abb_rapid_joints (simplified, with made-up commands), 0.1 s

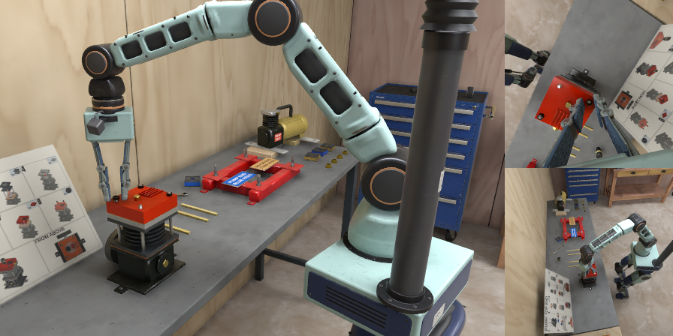R joints -28 34 4 76 -2 69 66, 524 292 224, 1 1 -100, 56 83 1, 23. Torso joints 396. Base. Camera -294 757 605, 62 -70 -34, -74 -67 2
MoveAbsJ [-28.3,33.9,3.6,75.8,-2.1,69.5,65.7], v10, fine, tool0;
g_MoveTo 23.0;
Set_torso [395.7];
Set_base [0.0,0.0,0.0];

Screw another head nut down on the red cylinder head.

MoveAbsJ [-24.5,34.3,9.4,75.7,-5.4,69.9,39.8], v300, fine, tool0;
Set_base [-0.1,-0.1,0.0];
